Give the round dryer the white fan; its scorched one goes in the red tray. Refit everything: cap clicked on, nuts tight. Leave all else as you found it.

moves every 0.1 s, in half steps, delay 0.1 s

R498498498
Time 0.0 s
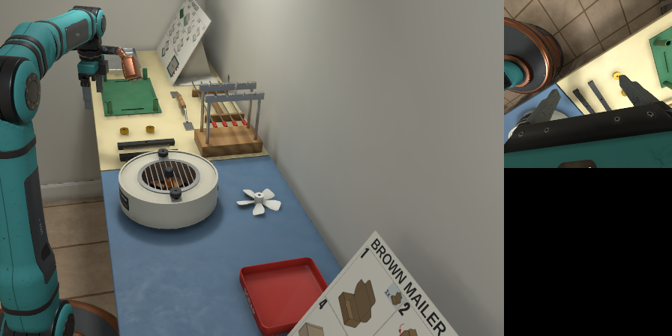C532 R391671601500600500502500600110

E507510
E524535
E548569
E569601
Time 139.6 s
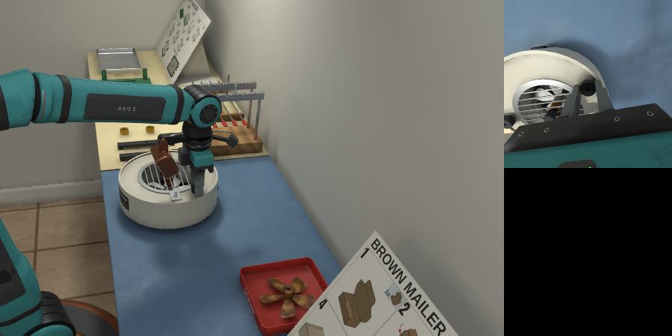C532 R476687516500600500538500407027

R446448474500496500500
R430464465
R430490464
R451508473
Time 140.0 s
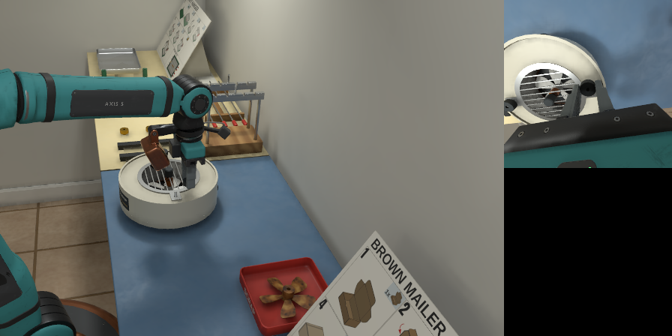C532 R467680512501600500539500408027

hold
R491504496
R498500499500498500500
R497500501
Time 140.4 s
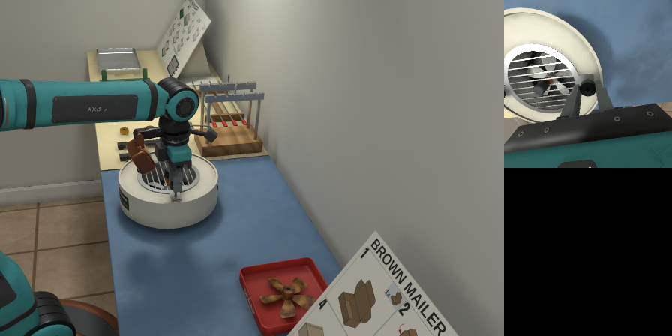C532 R463682509500600500539500408027

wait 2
R498498499
hold
R498500499
R497502501
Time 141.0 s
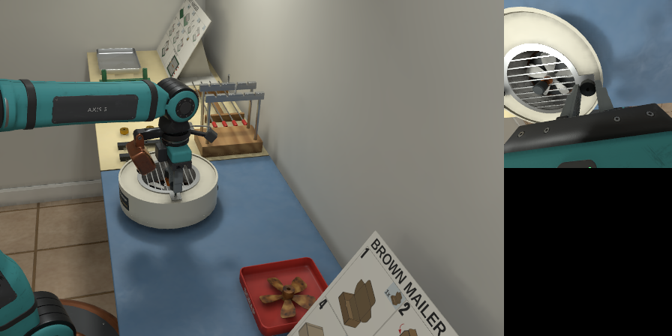C532 R463682509500600500540500408027

R497504501
R497504501
R498506499
R498510499
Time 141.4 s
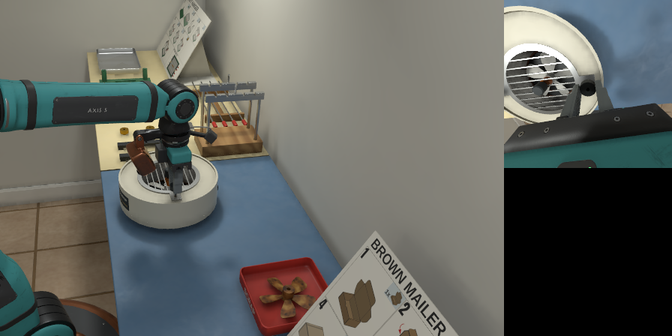C532 R463683509500600500540500408027

R498512499
R497512501
R497512501
R498510499
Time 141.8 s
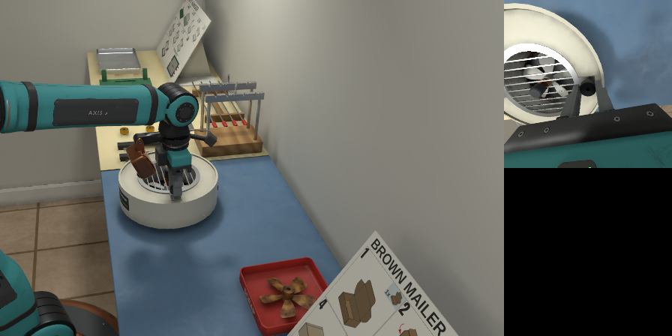C532 R463685510500600500540500408027

R498508499
hold
hold
R497502501499546502500
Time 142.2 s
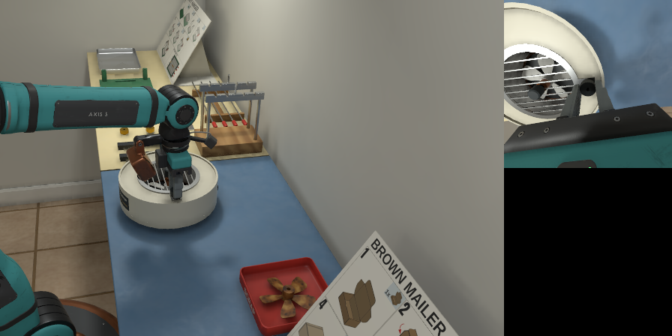C532 R463686509500600500540500408027

R497502501500592500500
R498502499500630500500
R498502500500640500500
R498502500500644500500
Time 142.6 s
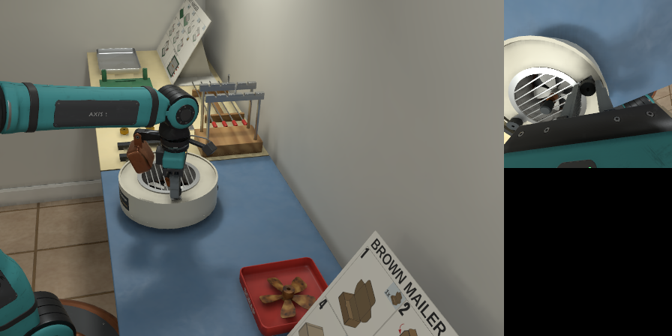C532 R463686510500600500481500402027

R498502500500644500500
R497502499500644500500
R497502499500644500500
R497502500500644500500
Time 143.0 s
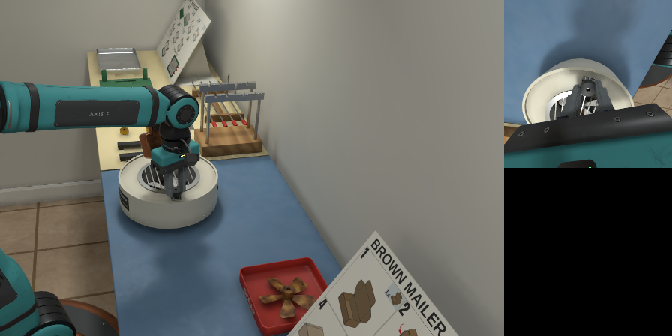C532 R463686510500600500415500448027

R497502498500644500500
R496502499500644500500
R496502499500644500500
R496502498500644500500
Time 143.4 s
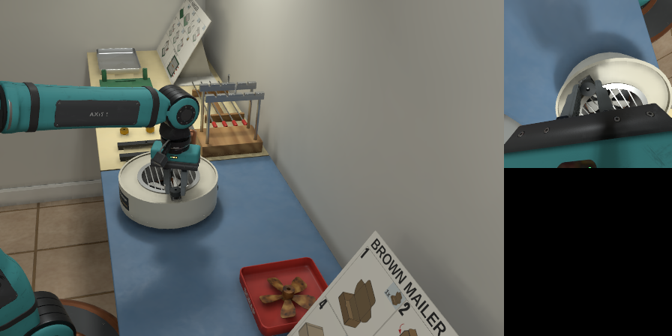C532 R463686510500600500404500527027

R496502499500644500500
R496502500500644500500
R496502498500644500500
R496502499500644500500
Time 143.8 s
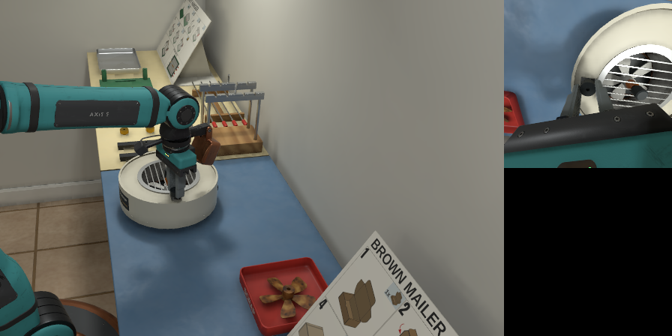C532 R463686510500600500455500589027

R496502500500644500500
R496502499500644500500
R496502500500644500500
R496502501500644500500
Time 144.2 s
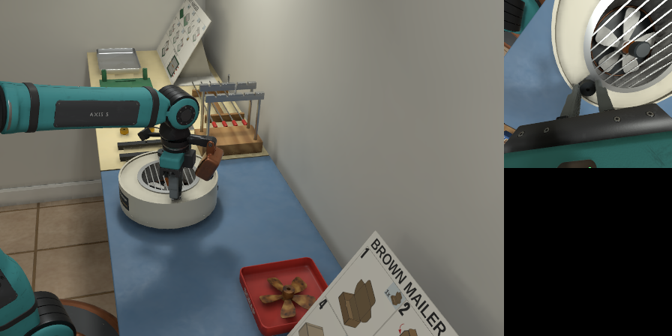C532 R463686509500600500536500593027

R496502500500644500500
R496502500500644500500
R496502501500644500500
R496502499500644500500
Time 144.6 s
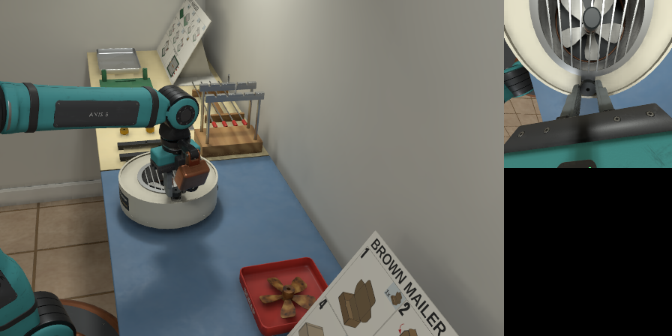C532 R463686509500600500593500537027

R496502500500644500500
R496502501500644500500
R496502500500630500510
R496502501500552500509
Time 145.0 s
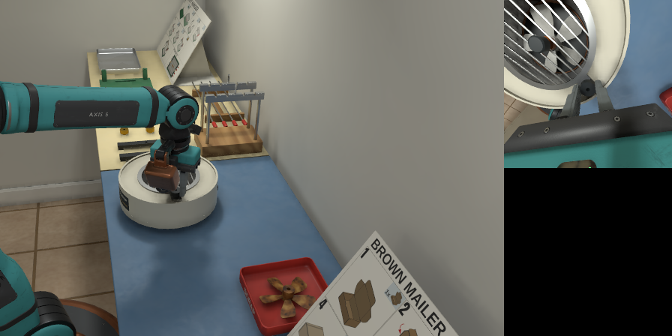C532 R463686509500600500591500458027

R496502502500464500500
R498498501500394500500
R499498498500366500500
R498498499500358500500
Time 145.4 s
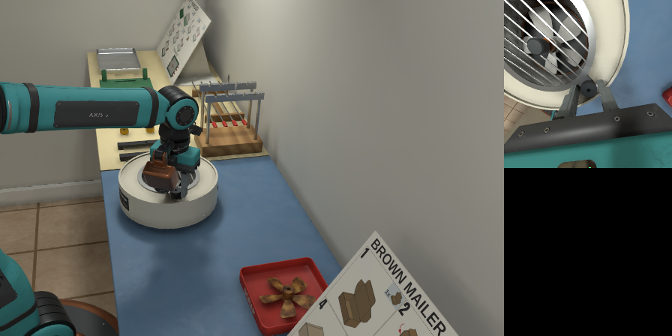C532 R463687510500600500600500493036

R498498498500356500500
R498498500500356500500
R498498499500358500500
R497498501500358500500
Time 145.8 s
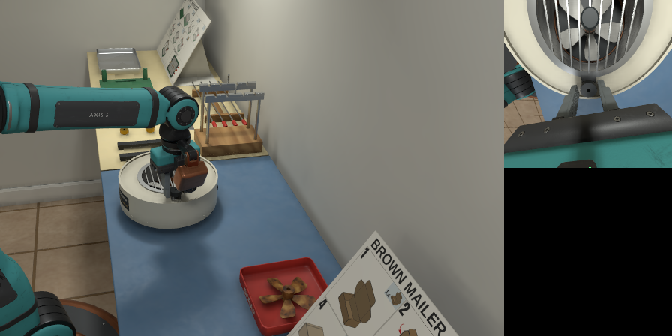C532 R463687509500600500573500569036

R497498500500358500500
R497498499502358499500
R497498499502358499500
R498498498502358500500
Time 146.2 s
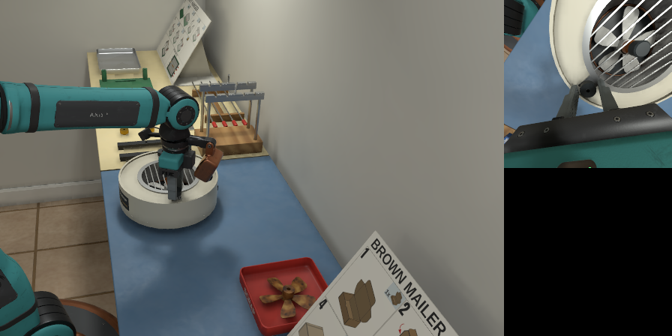C532 R463687509500600500499500600036

R498498500500356500500
R498498500500356500500
R498498499500358500500
R498498499500358500500
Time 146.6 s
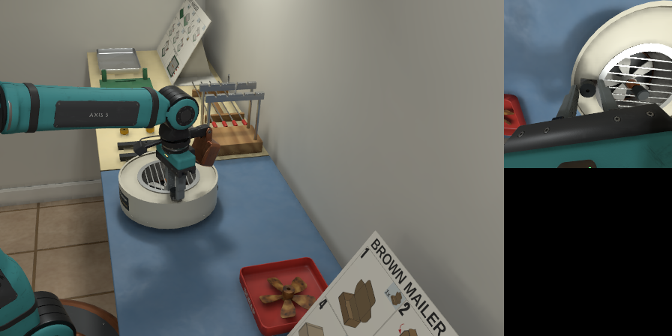C532 R463687509500600500425500566036

R499498501500358500500
R498498501500358500500
R498498501500358500500
R498498498500358500500
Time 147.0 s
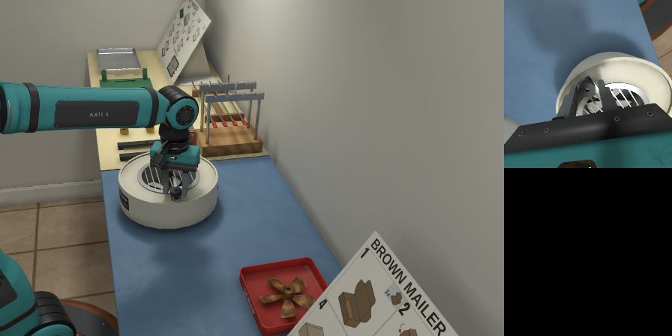C532 R463687510500600500400500490036

R498498500500356500500
R498498499500356500500
R498498499500358500500
R499498499499358501500
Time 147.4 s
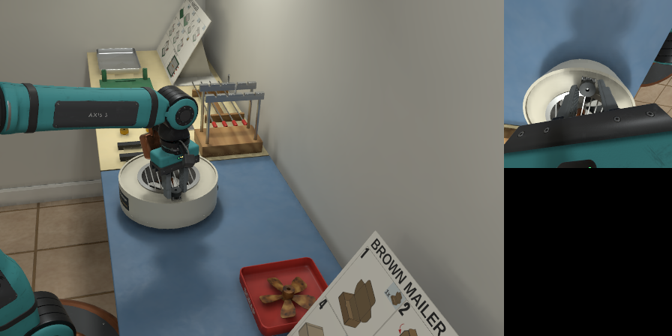C532 R463687509500600500440500420036

R497498500498358501500
R498498501500358500500
R498498500500364500500
R498498500500404500500
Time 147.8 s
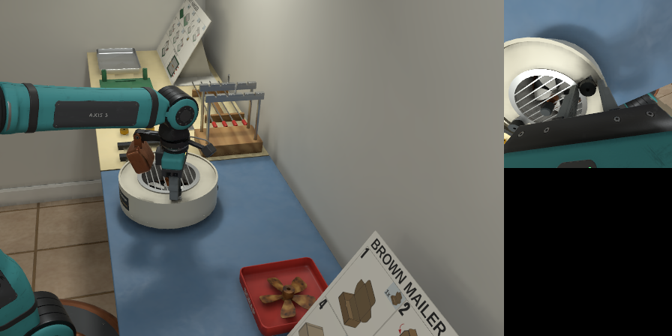C532 R463687509500600500518500402036

R498498500500448500500
hold
R498498499500496500500
hold
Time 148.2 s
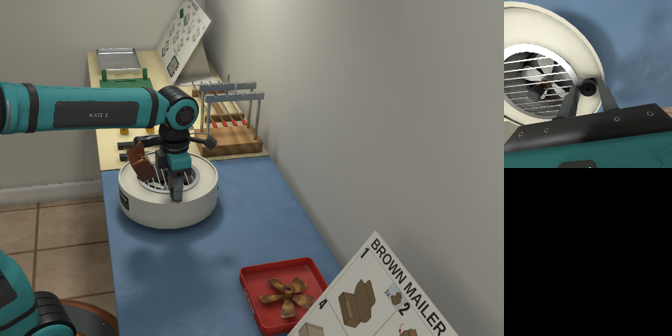C532 R463687509500600500540501408036

hold
R498498499500546500481
R498498499500592500500
R498498499500630500500
R498498500500640500500
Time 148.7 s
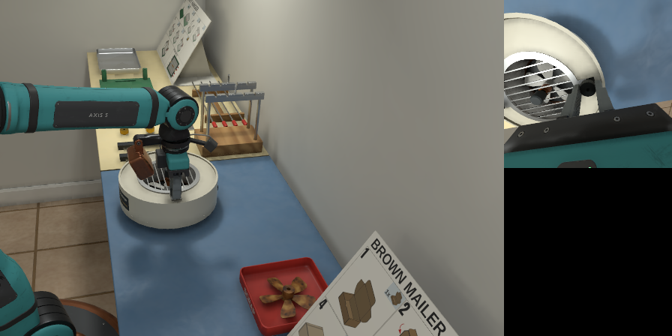C532 R463687509500600500511500401026

R498498500500642500500
R498498500500642500500
R497498499500642500500
R497498500500644500500
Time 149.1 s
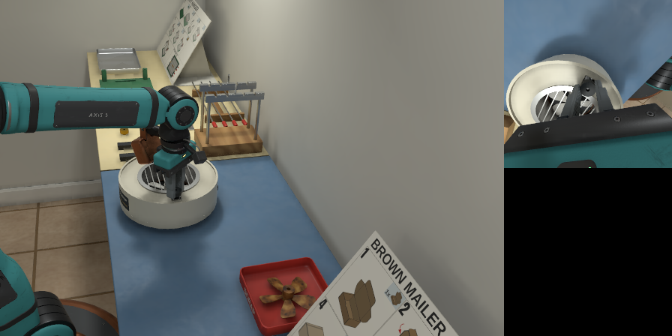C532 R463687510500600500435500424026

R499498499500644500500
R497498498500644500500
R496498499500642500500
R496498498500642500500
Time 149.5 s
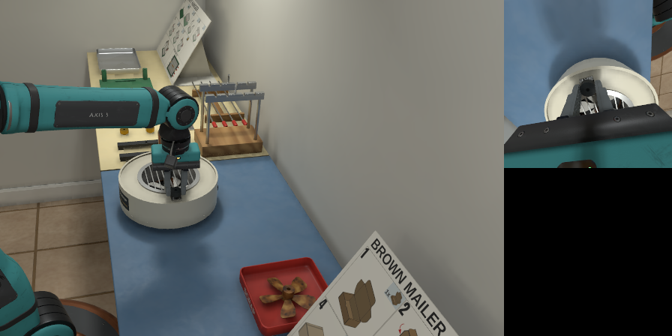C532 R463687510500600500400500498026

R496498498500642500500
R495498497500642500500
R496498497500642500500
R496498498500644500500
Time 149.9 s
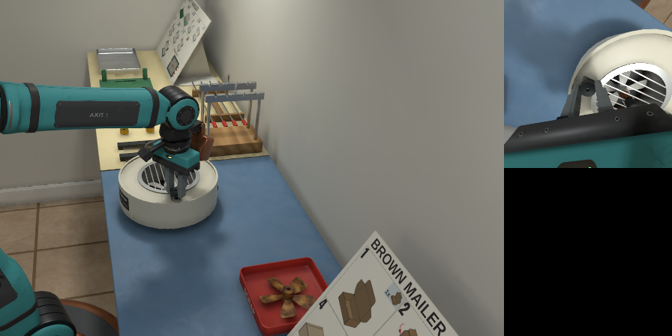C532 R463687510500600500430500572026

R496498499500644500500
R494498499500644500500
R494498499500642500500
R494498500500642500500
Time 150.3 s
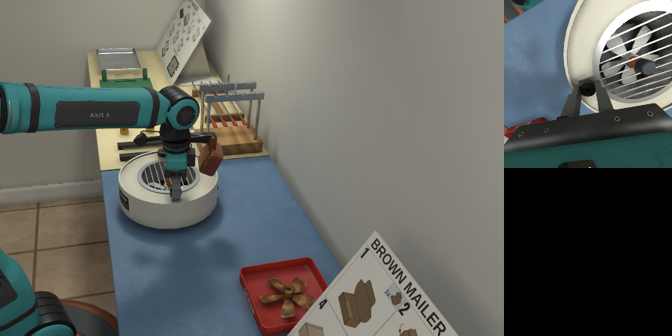C532 R463687509500600500506500600026

R494498501500642500500
R496498500500642500500
R496498501500642500500
R496498501501642501500
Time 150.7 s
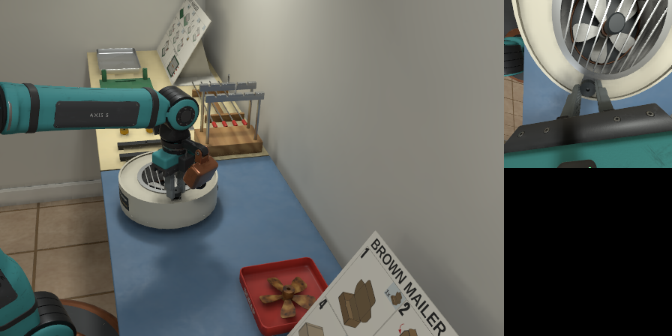C532 R463687509500600500578500563026

R496498502502644501500
R496498500502644501500
R496498501500644500500
R496498502500628500510
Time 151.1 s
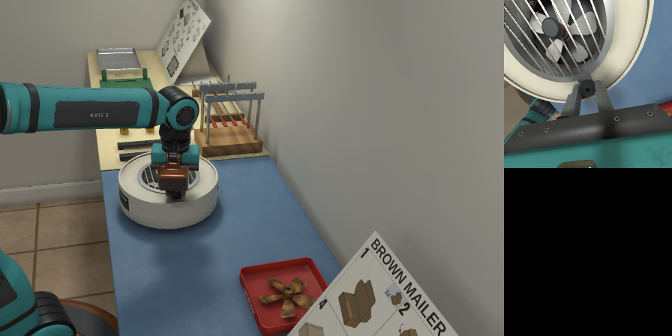C532 R463687509500600500599500485026

R496498501500550500500
R498498501500462500500
R500498500500392500500
R500500500500364500500
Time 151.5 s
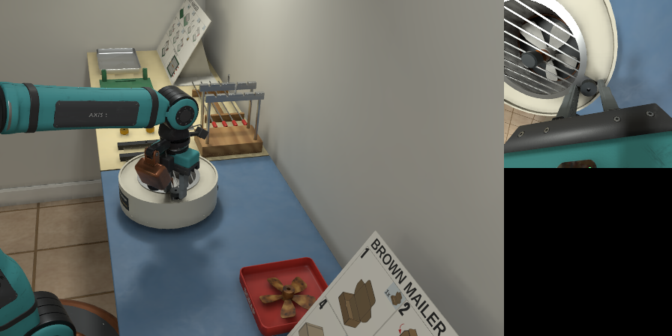C532 R463687509500600500593500464036

R498498501500358500500
R496498500500358500500
R496498499502358500500
R498498499502356501500
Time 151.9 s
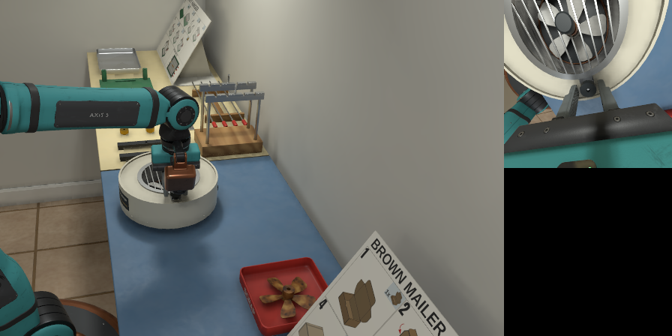C532 R463687510500600500590500543036

R498498499500356500500
R499498499500358500500
R497498499502358499500
R498498501502358499500
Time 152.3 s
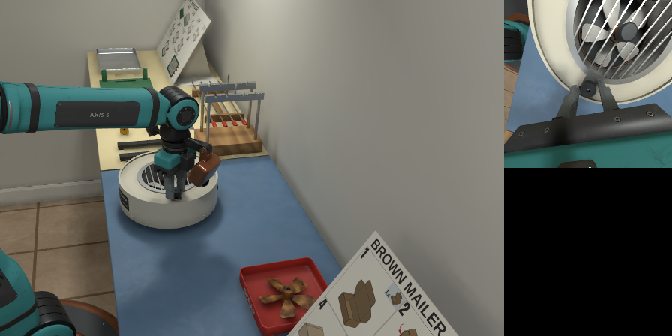C532 R463687509499600500529500596036

R498498500502358500500
R498498500500358498500
R498498500500358500500
R498498499500356500500
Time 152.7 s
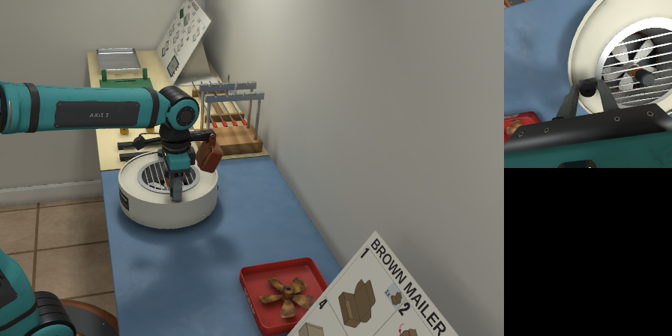C532 R463687510500600500450500586036

R498498499500356500500
R497498500500358500500
R497498499500358500500
R498498501500358500500
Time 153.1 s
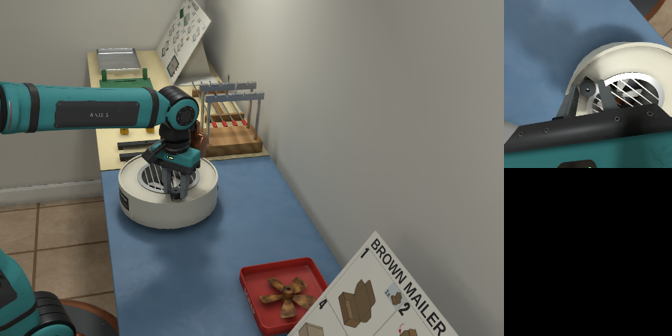C532 R463687509500600500402500521036

R498498500500358500500
R498498500500358500500
R498498499500358500500
R498498499499356502500
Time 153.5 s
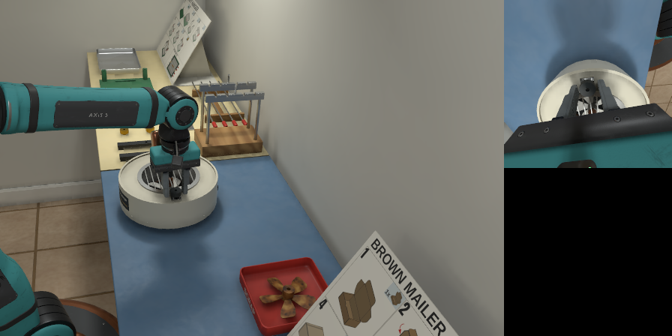C532 R463687510500600500418500442036

R498498499499356502500
R497498500500356500500
R498498501500358500500
R498498500500366500500
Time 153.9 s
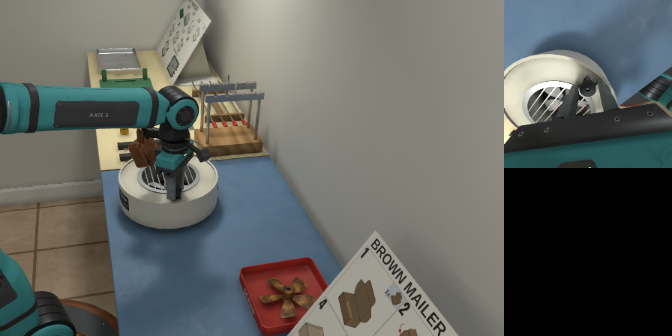C532 R463687509500600500488500401036

R498500500500404500500
R498500500500448500500
hold
hold
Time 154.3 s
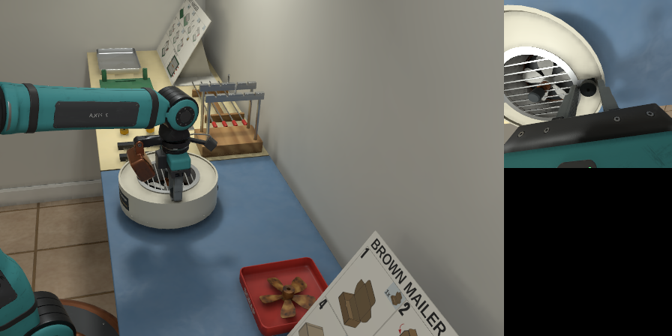C532 R463687509500600501539501408036

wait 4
R497498501
hold
hold
R498498499500546500481
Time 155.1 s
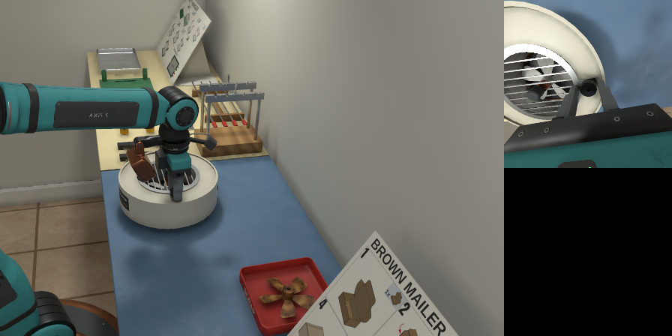C532 R463687510500600500540500408036

R498498499500592500500
R497498501500628500500
R498498502500640500500
R498498502500642500500
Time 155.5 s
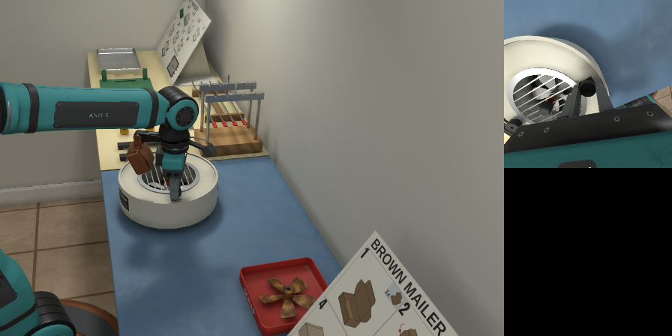C532 R463687510500600500480500402027

R498498500500644500500
R498498501500642500500
R498498501500642500500
R497498500500642500500
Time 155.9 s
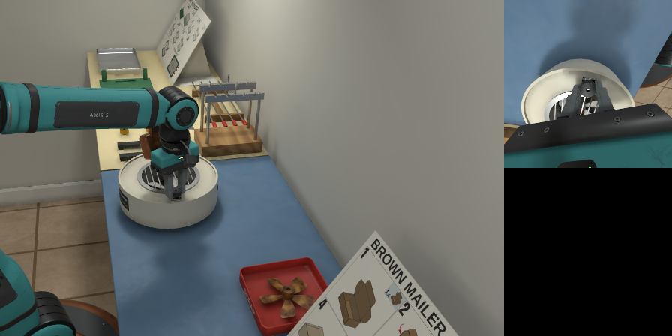C532 R463687510500600500414500448027

R497498501500642500500
R497498501500644500500
R496498499500644500500
R496498500500644500500
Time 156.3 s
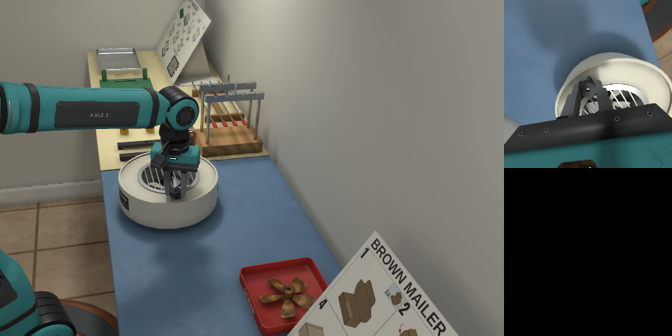C532 R463687510500600500404500528027

R496498501500642500500
R496498500500642500500
R496498501500642500500
R497498500500642500500
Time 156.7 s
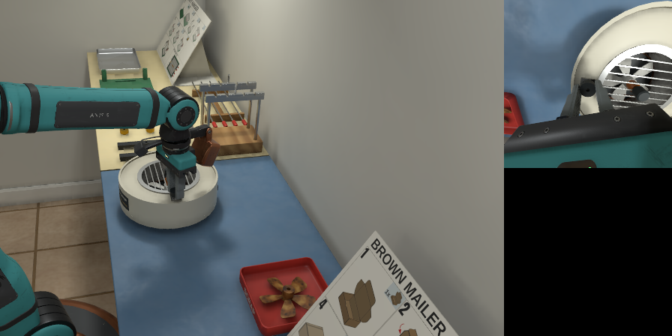C532 R463687510500600500456500590027

R496498500500642500500
R496498501500644500500
R496498502500644500500
R496498501500644500500
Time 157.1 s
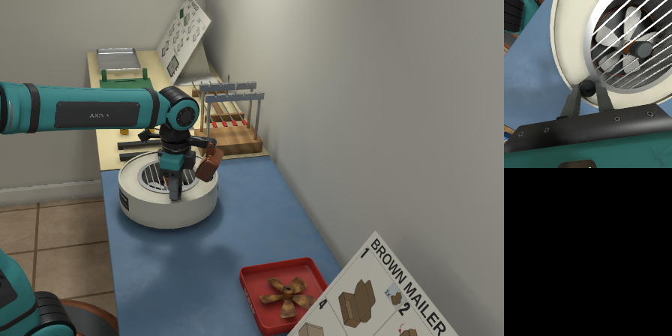C532 R463687509500600500537500593027

R496498501500642500500
R497498502500642500500
R496498501500642500500
R496498502500642500500
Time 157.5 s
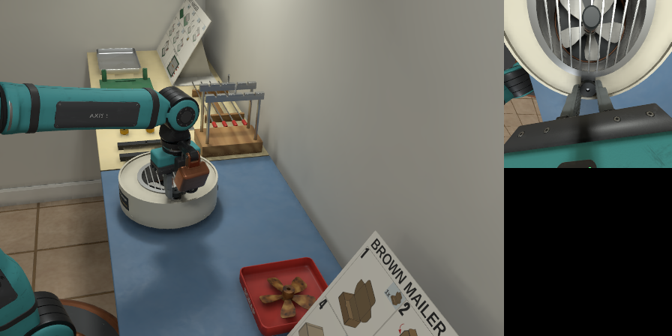C532 R463687509500600500593500536027

R497498503500642500500
R498498502500642500500
R496498502500628500510
R497498503500552500509
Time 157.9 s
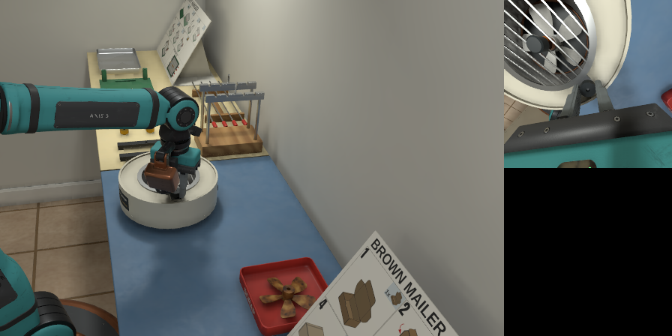C532 R463687509500600500590500457028

R496498502500462500500
R498498501500394500500
R500498500500366500500
R498498501500358500500
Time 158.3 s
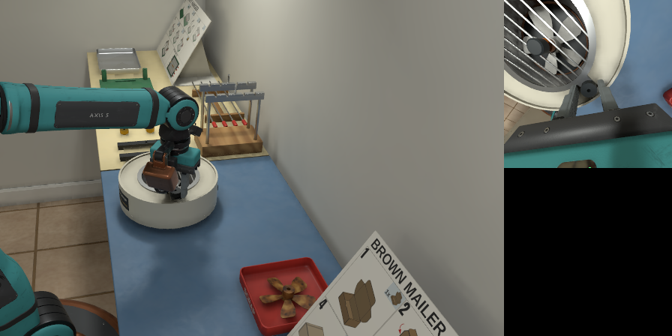C532 R463687510500600500600500492036

R498498500500356500500
R498498500500356500500
R498498499501358498500
R498498499501358498500
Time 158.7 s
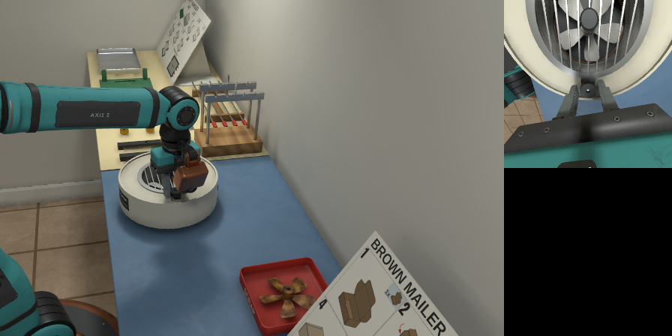C532 R463687510499600500573501569036

R499498499501358499500
R497498500500356500500
R497498499500356500500
R498498498500358500500
